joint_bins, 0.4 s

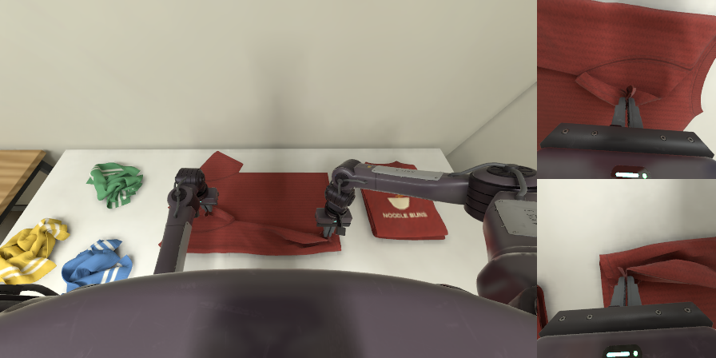R joints 63 41 -105 88 -67 -8 136, 346 -220 843, -28 -1 -96, 0 100 -1, 3. L joints -2 0 3 92 -5 -91 2, 439 235 857, -3 -1 -100, -1 100 -1, 4. Torso joints 887. Base. Head 0 58. Camera 124 -1 1583, 53 0 -85, 0 -100 0

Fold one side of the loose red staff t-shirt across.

125 151 127 165 152 90 134 0 115 127 129 148 127 133 128 0 128 128 128 128 128 128
